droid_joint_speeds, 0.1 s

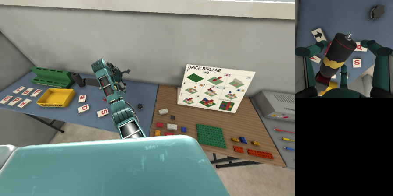R joints -116 59 66 -28 -88 -147, -131 579 147, 2 8 -100, -26 -96 -8, 97, tips 0 -56 152, 50 29 153, -49 28 152. Torso joints 565. Base. Head 86 52. Camera 35 75 653, 4 61 -79, 100 -7 0

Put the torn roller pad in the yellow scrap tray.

[-0.04, 0.09, -0.22, -0.03, 0.09, 0.09, 0.50, 0.000, 0.029, 0.000, -0.024, -0.015, 0.000, 0.027, -0.017, 0.000, 0.000, 0.000, 0.000, 0.00, 0.00, 0.00]
